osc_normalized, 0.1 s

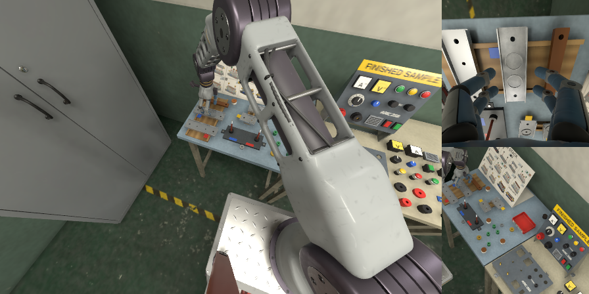R 726 456 884, 1 0 -100, 100 -6 1, 66, tips 18 -41 147, 18 41 147, -18 40 146, -18 -40 146. Camera 187 210 1502, 46 15 -88, 31 -95 0

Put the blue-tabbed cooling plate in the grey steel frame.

[0.000, 0.000, 0.000, -0.001, 0.004, 0.000, -0.04, 0.000, 0.000, 0.000, 0.000, 0.000, 0.000, 0.000, 0.000, 0.000, 0.000, 0.000, 0.000]
